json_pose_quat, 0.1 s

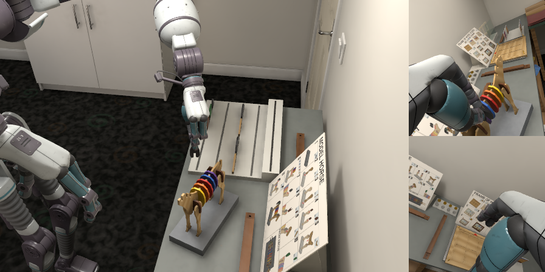R 600 -479 533, 0 0 -100, 100 0 0, 119, tips 21 -14 152, 30 130 154, 6 130 155. L 681 47 245, 8 -27 -96, -59 76 -26, 0, tips 21 -48 153, 25 -68 155, 9 -56 79. Base. Camera 1032 -919 1152, -24 72 -65, 95 30 -2
{"right": {"position": [0.600, -0.479, 0.533], "rotation": [0.000, 0.707, 0.708, 0.002], "gripper": 0.119, "thumb": [0.021, -0.014, 0.152], "index": [0.030, 0.130, 0.154], "middle": [0.006, 0.130, 0.155]}, "left": {"position": [0.681, 0.047, 0.245], "rotation": [0.003, 0.316, -0.938, 0.142], "gripper": 0.000, "thumb": [0.021, -0.048, 0.153], "index": [0.025, -0.068, 0.155], "middle": [0.009, -0.056, 0.079]}, "base": [0.000, 0.000, 0.000]}

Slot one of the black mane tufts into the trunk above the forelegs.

{"right": {"position": [0.600, -0.478, 0.533], "rotation": [0.001, 0.707, 0.708, 0.003]}, "left": {"position": [0.687, 0.024, 0.258], "rotation": [0.009, 0.253, -0.956, 0.150], "thumb": [0.023, -0.062, 0.148], "index": [0.027, -0.055, 0.150], "middle": [0.009, -0.055, 0.080]}}
